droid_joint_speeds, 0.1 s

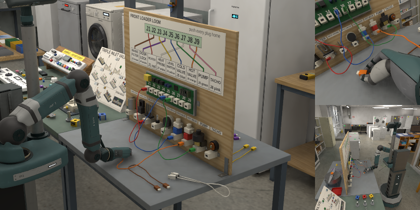R joints -90 61 117 -69 75, 22 591 15, -58 71 -39, 77 64 0, 6, tips 15 31 124, 16 59 126, 7 44 67. Torso joints 668. Base. Camera 1662 -769 995, -68 65 -33, 69 72 -1

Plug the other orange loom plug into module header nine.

[0.07, -0.48, 0.35, 0.13, 0.00, 1.00, 0.000, 0.000, 0.000, 0.010, -0.012, -0.001, 0.000, -0.001, -0.014, 0.000, 0.000, 0.000, 0.00]
